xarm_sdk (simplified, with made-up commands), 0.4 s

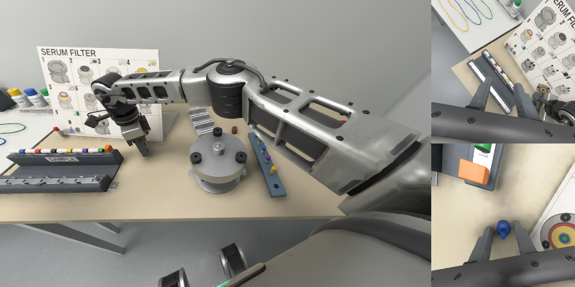R 513 78 19, 0 1 -100, 99 15 0, 37. L 460 312 315, 56 12 -82, 32 -94 8, 40. Base. Head -22 46. Camera 115 -30 383, 65 -26 -72, -37 -93 0
right.set_servo_cartesian([512.6, 77.6, 19.2, 179.9, -0.4, 98.6])
right.set_gripper_position(288)
left.set_servo_cartesian([460.1, 311.9, 314.8, 174.5, -34.5, 21.8])
left.set_gripper_position(310)
base.move(0.0, 0.0, 0.0)
head.move(-21.7, 45.9)

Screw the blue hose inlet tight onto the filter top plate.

right.set_servo_cartesian([512.7, 77.3, 15.7, 179.8, -0.4, 98.5])
left.set_servo_cartesian([460.0, 312.0, 314.8, 174.5, -34.5, 21.8])
base.move(-0.1, 0.0, 0.0)
head.move(-21.6, 45.8)
